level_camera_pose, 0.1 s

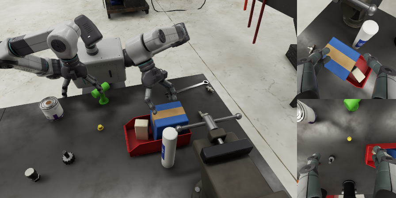R -293 524 570, 0 100 0, 98 0 22, 126, tips 0 -75 146, 12 74 147, -12 74 147. L 42 531 502, 38 83 -41, -72 0 -69, 84, tips 0 52 146, 12 -49 146, -12 -48 146. Camera 1674, -2 71 70, 100 3 0
R427631392500600500598500522126t500500500i500500500m500500500 L510633376538583459428500431084t500500500i500500500m500500500

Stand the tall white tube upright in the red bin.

L510631375536573442415500448081t500498499i500501500
